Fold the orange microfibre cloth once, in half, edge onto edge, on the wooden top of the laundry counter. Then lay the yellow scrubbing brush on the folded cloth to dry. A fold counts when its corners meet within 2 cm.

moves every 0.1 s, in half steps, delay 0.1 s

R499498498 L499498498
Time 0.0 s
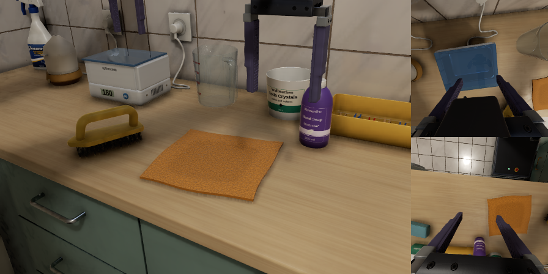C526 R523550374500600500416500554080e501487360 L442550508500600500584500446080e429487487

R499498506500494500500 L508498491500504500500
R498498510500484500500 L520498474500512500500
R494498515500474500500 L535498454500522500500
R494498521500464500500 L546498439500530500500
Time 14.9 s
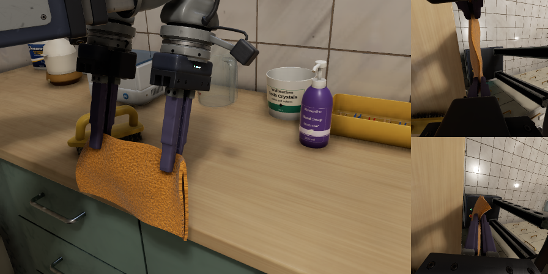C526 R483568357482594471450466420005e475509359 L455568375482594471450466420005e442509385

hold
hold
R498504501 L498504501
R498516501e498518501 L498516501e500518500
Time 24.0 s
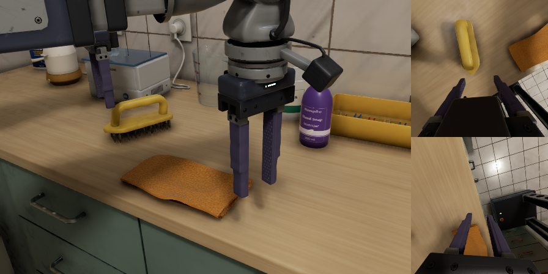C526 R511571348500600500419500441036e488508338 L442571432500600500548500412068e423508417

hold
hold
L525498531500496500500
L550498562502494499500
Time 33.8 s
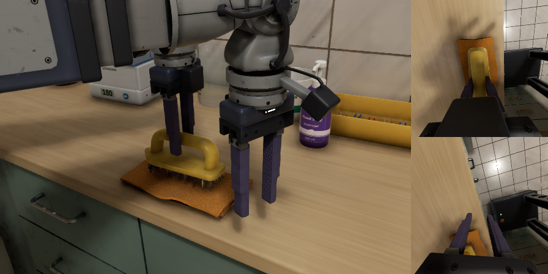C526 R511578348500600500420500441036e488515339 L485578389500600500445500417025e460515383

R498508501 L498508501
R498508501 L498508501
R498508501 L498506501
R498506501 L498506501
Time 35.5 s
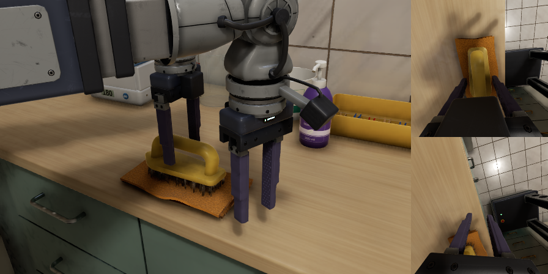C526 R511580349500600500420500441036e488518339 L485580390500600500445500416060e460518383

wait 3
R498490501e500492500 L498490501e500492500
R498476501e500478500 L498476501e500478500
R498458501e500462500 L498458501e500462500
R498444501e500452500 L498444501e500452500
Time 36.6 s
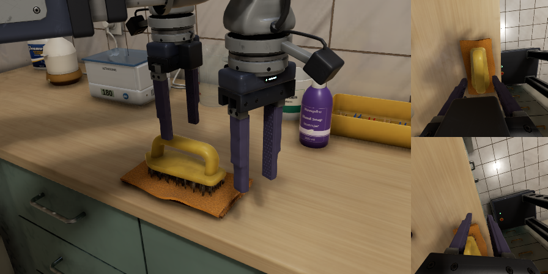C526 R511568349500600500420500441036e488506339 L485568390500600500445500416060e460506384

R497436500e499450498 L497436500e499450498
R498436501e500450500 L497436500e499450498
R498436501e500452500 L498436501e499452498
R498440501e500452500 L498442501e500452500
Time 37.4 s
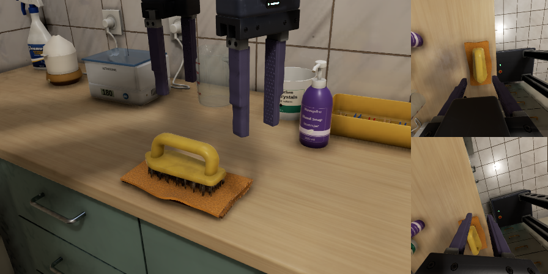C526 R511550349500600500420500441036e488488339 L485550389500600500445500417060e460488383

hold
hold
hold
hold
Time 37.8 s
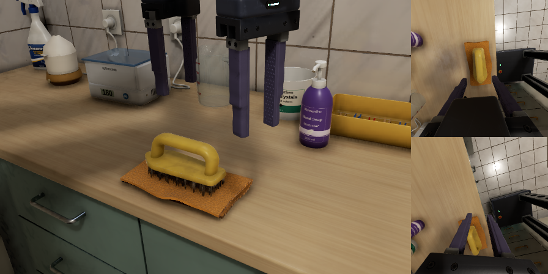C526 R511551349500600500420500441036e488488339 L485551389500600500445500417060e460488383

hold
hold
hold
hold
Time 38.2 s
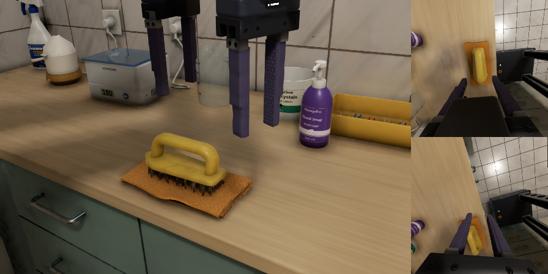C526 R511551349500600500420500441036e488488339 L485551389500600500445500417060e460488383

done
